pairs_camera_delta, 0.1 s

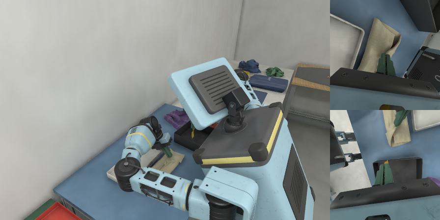R 151 84 1156, -2 97 24, -83 -15 54, 1. L 22 233 1141, 48 79 37, 82 -27 -50, 2. Base. Camera 821, -1 -86 -50

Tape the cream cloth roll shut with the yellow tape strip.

R: position x=+0 y=+0 z=+0 rotation rx=+0.0 ry=+0.0 rz=+0.0 grip=-1 | L: position x=-3 y=+2 z=+3 rotation rx=-1.2 ry=+1.0 rz=-2.6 grip=-2 | base forward=+0 left=+0 turn_left=+0.0
